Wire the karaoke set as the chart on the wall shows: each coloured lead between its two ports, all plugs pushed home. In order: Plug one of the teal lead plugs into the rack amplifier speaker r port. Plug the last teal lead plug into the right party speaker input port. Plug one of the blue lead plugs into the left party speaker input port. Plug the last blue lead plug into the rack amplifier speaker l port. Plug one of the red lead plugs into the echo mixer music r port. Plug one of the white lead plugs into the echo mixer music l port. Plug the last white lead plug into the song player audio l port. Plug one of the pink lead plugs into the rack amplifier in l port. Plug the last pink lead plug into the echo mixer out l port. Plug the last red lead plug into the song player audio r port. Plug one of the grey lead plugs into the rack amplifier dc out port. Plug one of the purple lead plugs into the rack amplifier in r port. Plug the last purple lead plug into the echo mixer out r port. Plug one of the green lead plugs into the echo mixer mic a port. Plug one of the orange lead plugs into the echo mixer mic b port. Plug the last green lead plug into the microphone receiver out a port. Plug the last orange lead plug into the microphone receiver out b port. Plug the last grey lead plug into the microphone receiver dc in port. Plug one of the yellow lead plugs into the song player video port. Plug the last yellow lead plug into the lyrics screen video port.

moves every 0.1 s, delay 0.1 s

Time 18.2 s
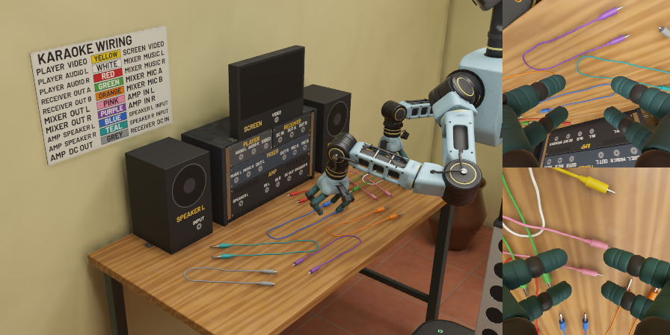C525 R628734748500600500562500422032t519476609i519524609m481524609r481476609e699679775 L557709630490595530405499468042t519530618i519472621m481472621r481528621e631668583

B533522500
Ri500501500m500501500r500499500 B532521500
B523515500
hold
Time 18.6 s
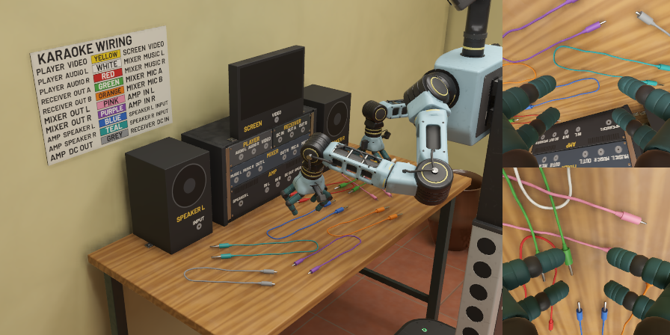C525 R610735750501600499562499422034t519475609i519525610m481525610r481475610e683679778 L538711633491595529405501468056t519537619i519464619m481464619r481536619e616668586

hold
hold
hold
L495502501
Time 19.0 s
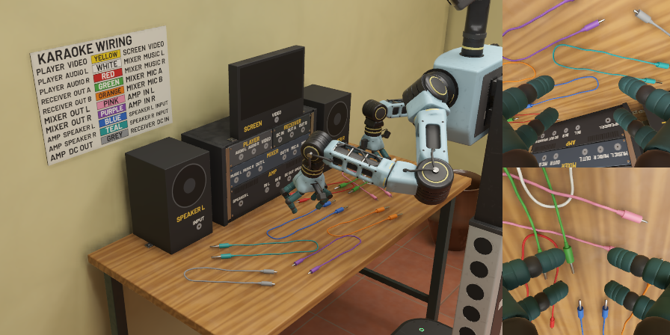C525 R614733750499600500562500422034t519475609i519525610m481525610r481475610e684679778 L543708632489595530405499468057t519537619i519463619m481463619r481536619e617668585

hold
hold
hold
hold
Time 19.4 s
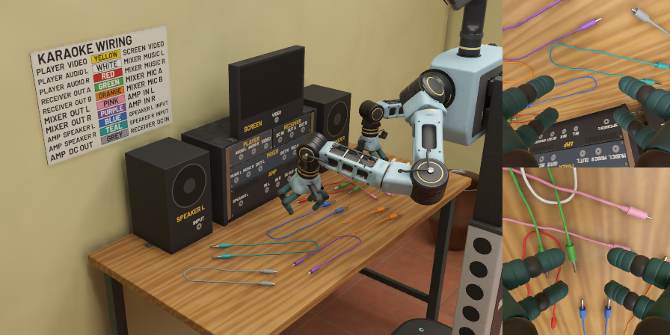C525 R611734750500600499562499422034t519475609i519525610m481525610r481475610e683679778 L540709633490595529405500468057t519537619i519463619m481463619r481536619e615667586

hold
hold
R484516517
R469533533500501500500
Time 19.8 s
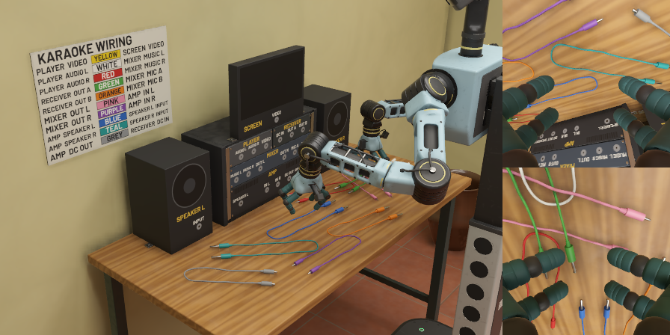C525 R611735751500600499563499422034t519475609i519525610m481525610r481475610e683679777 L541709633490595529405500468057t519537619i519463619m481463619r481536619e616667586

R462549542
R464554539501502501500
R476541527
hold
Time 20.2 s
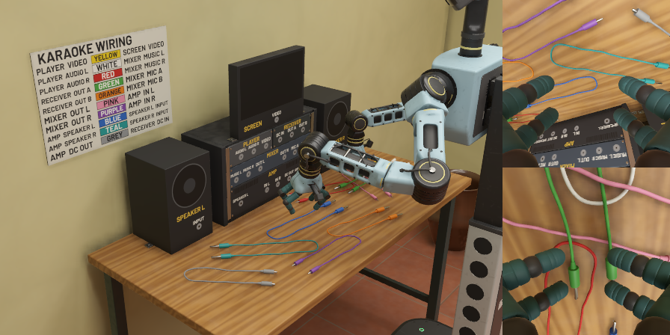C525 R600750762502600499561498421034t519475610i519525610m481525610r481475610e675678774 L541709633490595529405500468057t519537619i519463619m481463619r481536619e616667586

hold
hold
R501501501
hold
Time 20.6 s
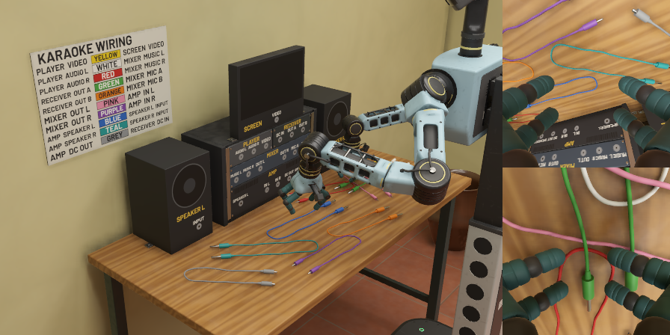C525 R598753765500600500561500421034t519475610i519525610m481525610r481475610e672679771 L541709633490595529405500468057t519537619i519463619m481463619r481536619e616668586

hold
hold
R502503499503500497500t500505499i500496499m500496499r500504499
R502506499505499493500
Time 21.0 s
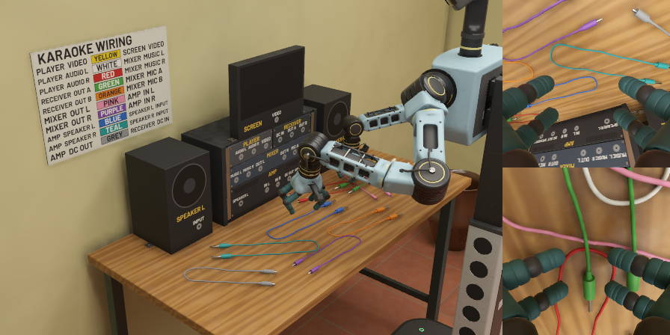C525 R598753765500600500561500421034t519475610i519525610m481525610r481475610e672679771 L541709633490595529405500468057t519537619i519463619m481463619r481536619e616668586

R502510498508499490500t500505500i500496500m500496500r500504500
R501511498509498489500t500505500i500495500m500495500r500505500
R501511498507499492500t500505500i500495500m500495500r500505500
R502510499504499495500t500505500i500495500m500495500r500505500
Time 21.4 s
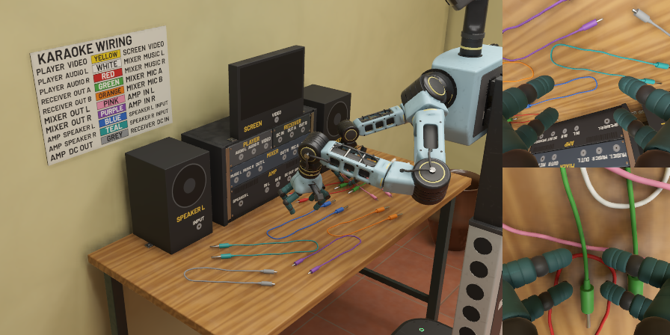C525 R598757764511599508562500422022t519482609i519520609m481520609r481480609e666678767 L541709633490595529405500468057t519537619i519463619m481463619r481536619e616667586

R502507500t500505500i500495500m500495500r500505500
R502505500t500505500i500495500m500495500r500505500
R502505501t500505500i500495500m500496501r500504501
Rt500505500i500495500m500496501r500504501
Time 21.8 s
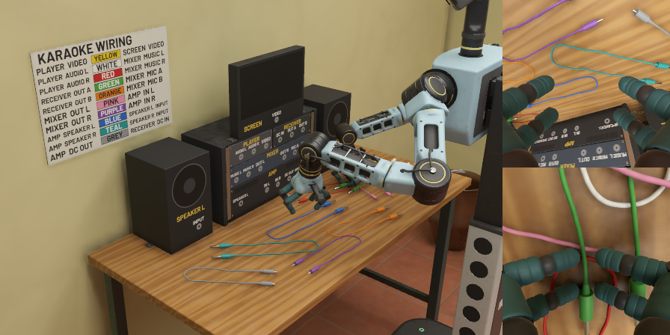C525 R598758764513599510563500422010t519488609i519514609m481514608r481486608e662677764 L541709633490595530405500468057t519537619i519463619m481463619r481536619e616667586

Rt500505500i500495500m500501501r500499501
Rt500505500i500495500
Rt500505500i500495500m500503502r500497502
Rt500505500i500495500
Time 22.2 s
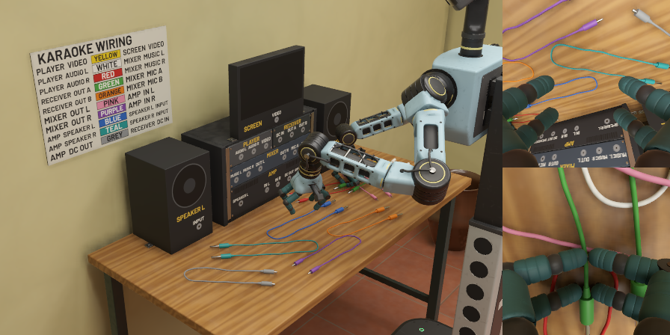C525 R598759764513599510563500422000t519494609i519509609m481512606r481488606e662677764 L541709633490595530405500468057t519537619i519463619m481463619r481536619e616667586

Rt500505500i500495500
Ri500494500
Rt500501499i500493498
Ri500495498
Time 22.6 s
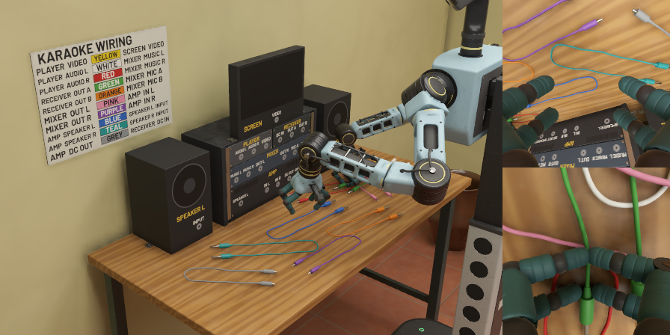C525 R598758764513599511563500422000t519496611i519508611m481513607r481488607e662677764 L541709633490595530405500468057t519537619i519463619m481463619r481536619e616667586

R502499500t500505495i500492493m500496499r500504499
R502494501t500509493i500487489m500491495r500509495
R503488501t500512490i500483484m500487491r500513491
R503482501t500511491i500485486m500491493r500509493
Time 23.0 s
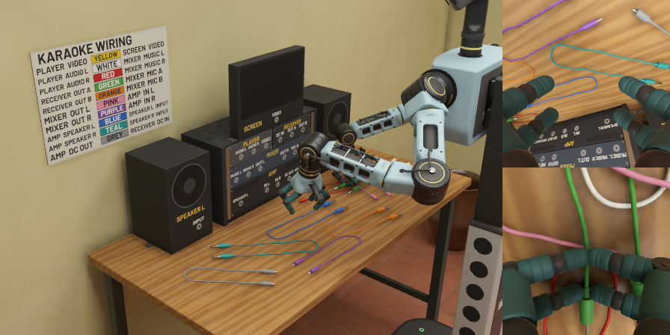C525 R598758764514598511562500422000t519495610i519507611m481509606r481491606e662677764 L541709633490595529405500468057t519537619i519463619m481463619r481536619e616668586

R503485501t500509493i500488490m500497498r500503498
Rm500496498r500504498
Rt500510493i500487489
Rm500495497r500505497
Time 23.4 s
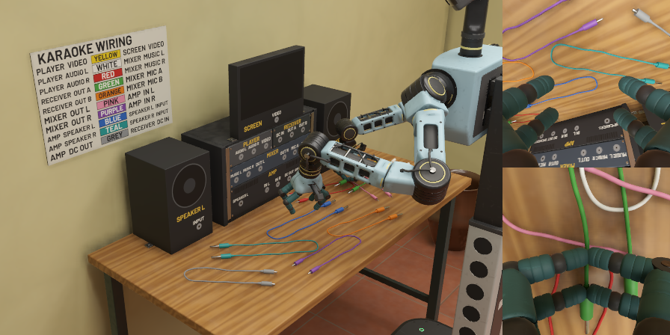C525 R599754765514598511563500422000t519496610i519507610m481508605r481493605e664677767 L541709633490595530405500468057t519537619i519463619m481463619r481536619e616668586

Rt500510492i500486488m500494496r500506496
Rt500511491i500485487r500507495
R503488500i500484486m500493495 L502499500
R506468502m500492494r500508494
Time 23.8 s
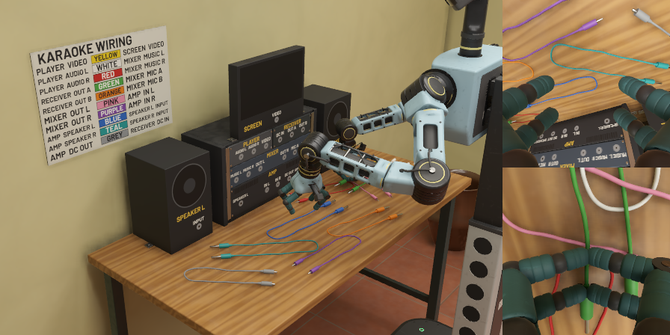C525 R599753765514598511563500422000t519496610i519507611m481508606r481493606e664677767 L541709633490595529405500468057t519537619i519463619m481463619r481536619e616668586

R510448505500500501500t500512490i500483485
R515437509498500502500m500491493r500509493
R520434513496500505500
R525434516493500507500
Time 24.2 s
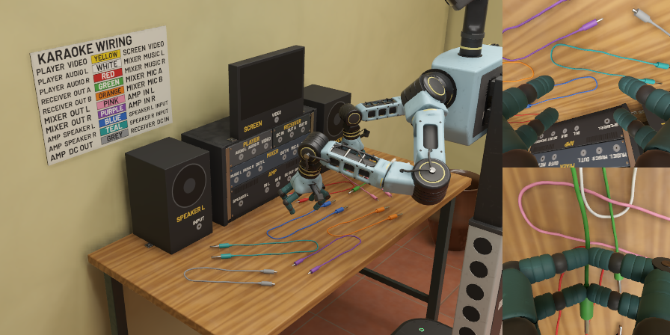C525 R601737766511599510562501422000t519496610i519507611m481507606r481493606e669675773 L541709633490595530405500468057t519537619i519463619m481463619r481536619e616668586

R529436519491500509500
R532437521491500510500
R532438521490500511500
R531437519490501511500
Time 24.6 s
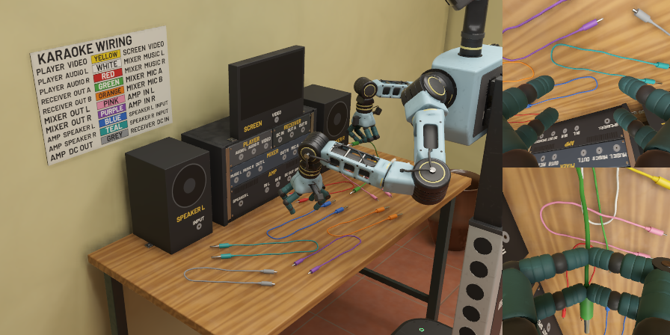C525 R610716772500600501562501422000t519496610i519507611m481507606r481493606e683671785 L541709633490595530405500468057t519537619i519463619m481463619r481536619e616668586

R527435516489502512500
R523433513489502512500
R517431510489502513500
R512429506489503513500
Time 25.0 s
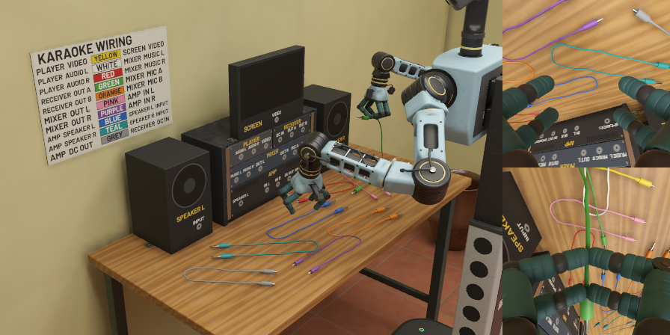C525 R618695777485598490561501420000t519496610i519507611m481507606r481493606e697665791 L541709633490595530405500468057t519537619i519463619m481463619r481536619e616668586

R507428503489503513500
R504428501489503514500e509475511
R501427499489502514500e507474511
R501427498489502514500
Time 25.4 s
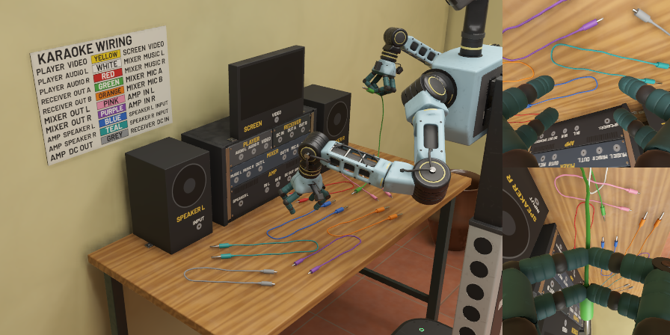C525 R620672778470593480557501418000t519496610i519507611m481507606r481493606e702659795 L541709633490595529405500468057t519537619i519463619m481463619r481536619e616668586

R500426498489502515500
R500426498489503515500
R499427498490503514500
R499430498491502512500
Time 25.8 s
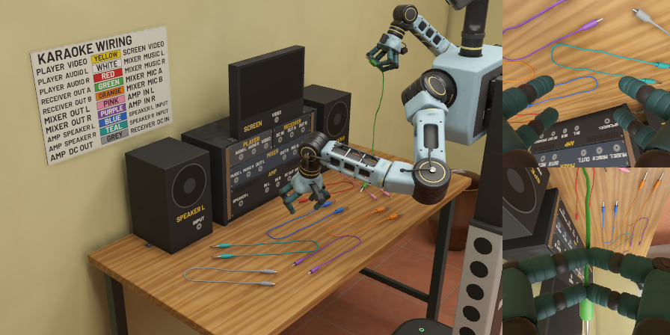C525 R619647777455584471555501416000t519496610i519507611m481507606r481493606e702651797 L541709633490595529405500468057t519537619i519463619m481463619r481536619e616667586

R500439498493501509500e487477505
R501453498e493475505
R501469499498500503500e499479504
Re500488502
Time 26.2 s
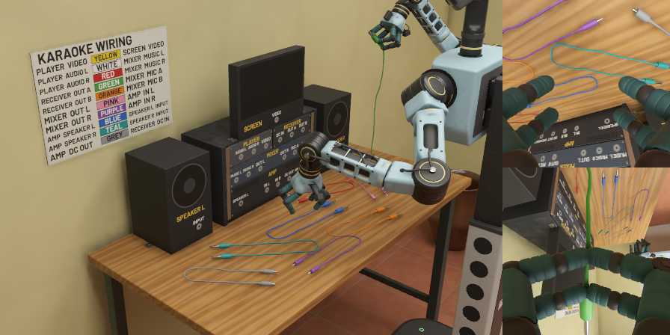C525 R618629777447578466554500416000t519496610i519507611m481507606r481493606e698644799 L541709633490595529405500468057t519537619i519463619m481463619r481536619e616668586

hold
R502497500
hold
hold
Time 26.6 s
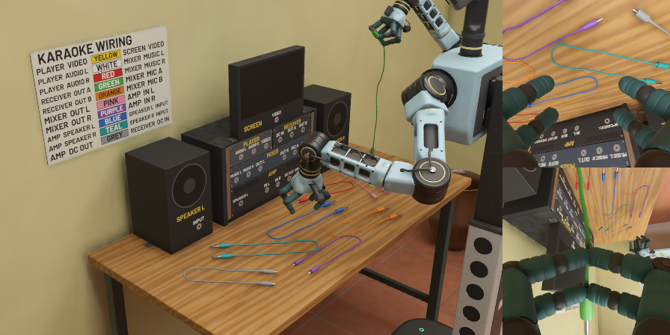C525 R618626777446577466554500416000t519496610i519507611m481507606r481493606e698641800 L541709633490595529405500468057t519537619i519463619m481463619r481536619e616667586

hold
hold
R501500500
hold
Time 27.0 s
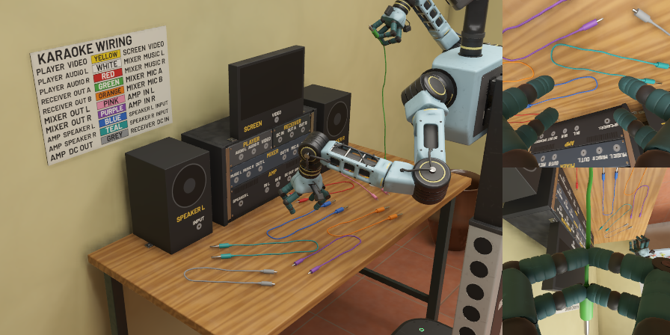C525 R618626777446577466554500416000t519496610i519507611m481507606r481493606e698641800 L541709633490595529405500468057t519537619i519463619m481463619r481536619e616667586

hold
hold
R500500493500500501500
R497501485
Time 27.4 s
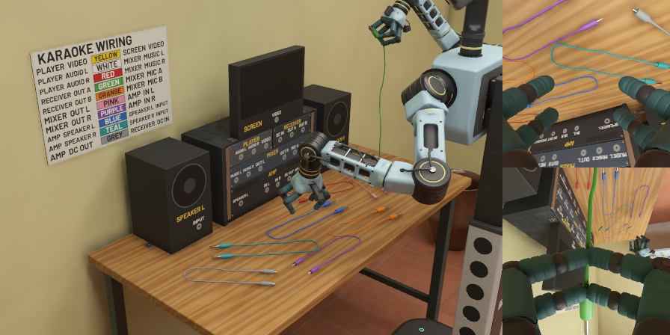C525 R618626776446577466554500416000t519496610i519507611m481507606r481493606e698641800 L541709633490595529405500468057t519537619i519463619m481463619r481536619e616667586

R493501469
R489501455
R486501444
R484501437
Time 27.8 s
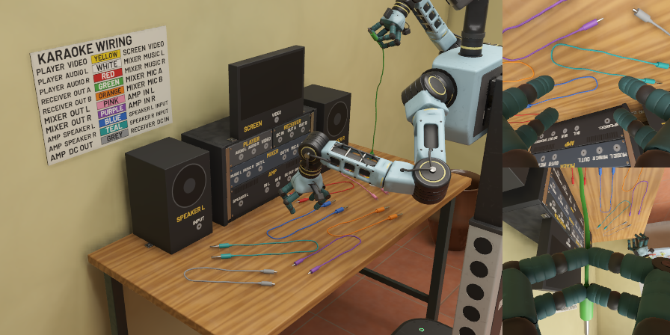C525 R615626766446577466553500415000t519496610i519507611m481507606r481493606e695641799 L541709633490595529405500468057t519537619i519463619m481463619r481536619e616667586

R484502434
R484501433
R484501433
R484501433
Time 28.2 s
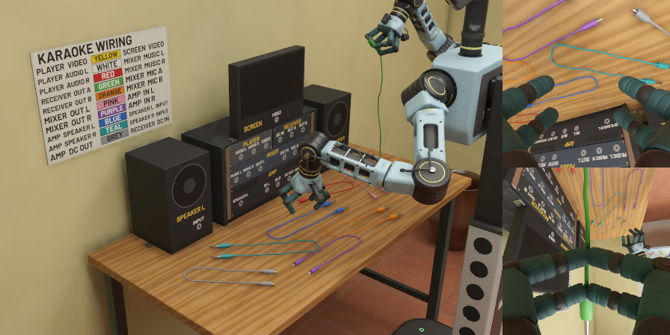C525 R609627745446577466553500415000t519496610i519507611m481507606r481493606e683639797 L541709633490595529405500468057t519537619i519463619m481463619r481536619e616667586

R485501433
R485501433
R484501434
R484501434
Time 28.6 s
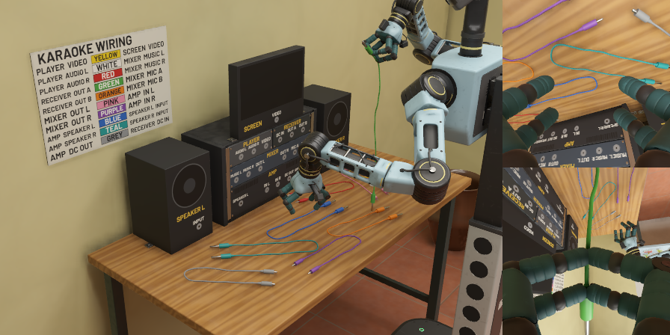C525 R603628723446577466554500416000t519496610i519507611m481507606r481493606e668634792 L541709633490595529405500468057t519537619i519463619m481463619r481536619e616667586

R485501436
R486501440
R490501452
R494502466
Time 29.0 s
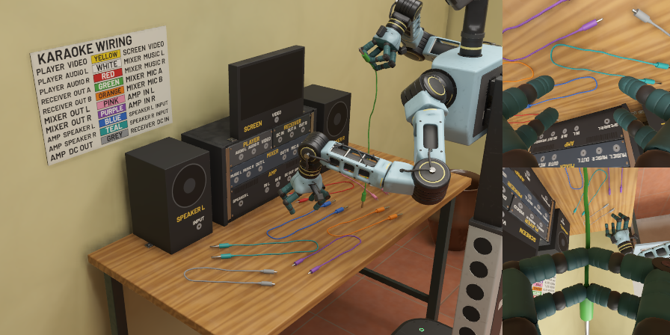C525 R597628702446577466554500416000t519496610i519507611m481507606r481493606e654628781 L541709633490595529405500468057t519537619i519463619m481463619r481536619e616667586

R499507482
R504516496500500500500
R512533506503501495500
R518548512507503489500
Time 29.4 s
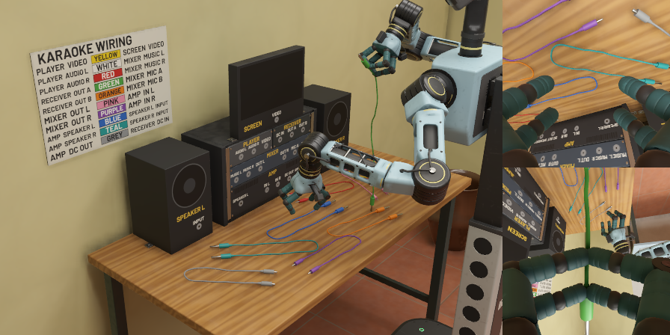C525 R596632696446577466554500416000t519496610i519507611m481507606r481493606e650627777 L541709633490595529405500468057t519537619i519463619m481463619r481536619e616667586

R522561514510511482500
R525567514511521478500
R527570514510531475500
R527570513508537473500e492506490
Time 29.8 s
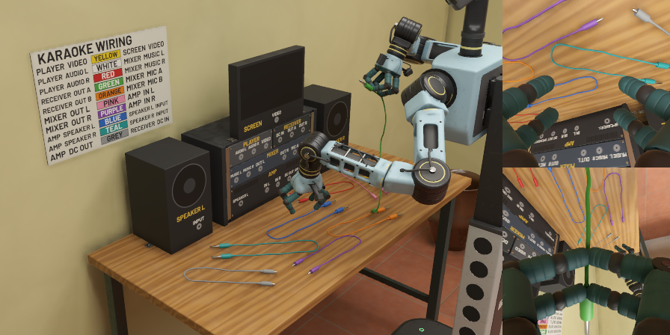C525 R604655702461591484536499407000t519496610i519507611m481507606r481493606e650632777 L541709633490595529405500468057t519537619i519463619m481463619r481536619e616667586

R527570512506541472500e492504490
R526570511503543472500e495509494
R525570511500544476500e500522498
R524570511497544480500e506534501
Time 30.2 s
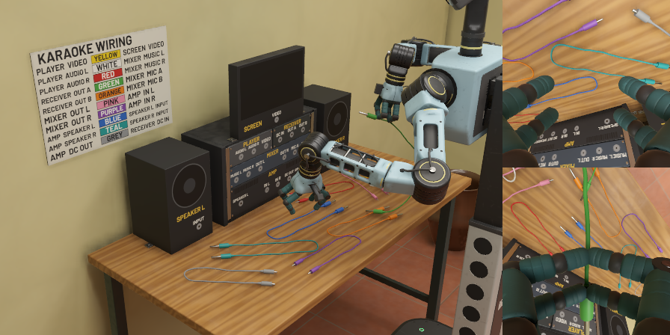C525 R613679706488599500488499401000t519496610i519507611m481507606r481493606e649636775 L541709633490595529405500468057t519537619i519463619m481463619r481536619e616668586

R523572511497543487500e513538507
R522573512498543493500
R525571514499543498500
R528568517499544500500
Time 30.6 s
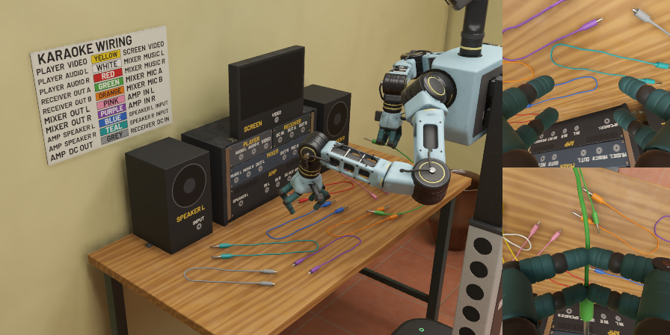C525 R619700709500600500447500415000t519496610i519507611m481507606r481493606e652645777 L541709633490595529405500468057t519537619i519463619m481463619r481536619e616667586

R534562523499544501500e541540517
R539556528500544500500
R545547534500543500500
R549540538500543500500
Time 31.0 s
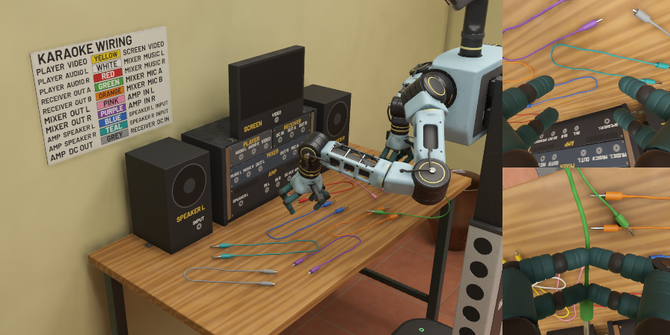C525 R630721717500600500413500451000t519496610i519507611m481507606r481493606e665658783 L541709633490595530405500468057t519537619i519463619m481463619r481536619e616668586

R552532542500543500500
R554527544500544500500
R555524546500544500500
R555523547500544500500
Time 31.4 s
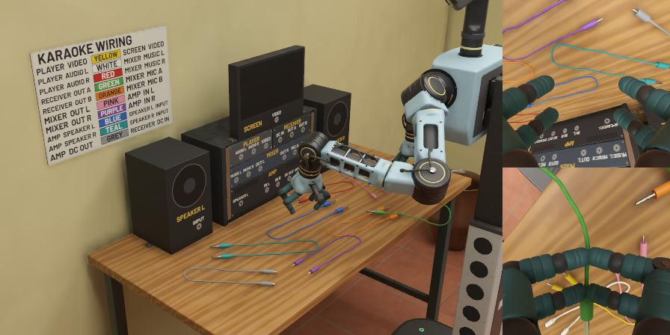C525 R648733732499600499400499505000t519496610i519507611m481507606r481493606e695663792 L541709633490595530405500468057t519537619i519463619m481463619r481536619e616668586

R556523548500543500500e581478507
R555523549500543500500
R555526549500543499500
R553529548500542499500
